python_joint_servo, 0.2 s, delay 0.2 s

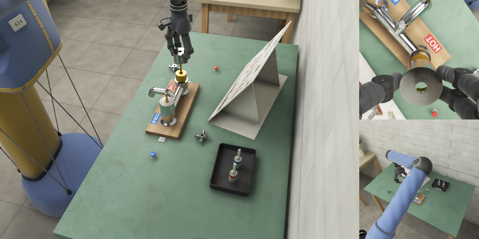R joints 121 17 -116 99 -69 27 41, 760 4 210, 0 0 -100, -64 77 0, 43, tips 0 -33 175, 15 33 178, -15 33 178. Torso joints 650. Base. Camera 977 -977 894, -16 67 -72, 98 20 -3
arm.servo_j([2.119, 0.291, -2.019, 1.731, -1.212, 0.464, 0.712])
arm.gripper.move(0.043)
arm.move_thumb(0.000, -0.033, 0.175)
arm.move_index(0.015, 0.033, 0.178)
arm.move_middle(-0.015, 0.033, 0.178)
torso.move(0.650)
base.move(0.000, 0.000, 0.000)

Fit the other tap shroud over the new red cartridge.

arm.servo_j([2.061, 0.289, -2.036, 1.741, -1.181, 0.402, 0.728])
arm.gripper.move(0.029)
arm.move_thumb(0.000, -0.009, 0.167)
arm.move_index(0.015, 0.013, 0.172)
arm.move_middle(-0.015, 0.012, 0.172)
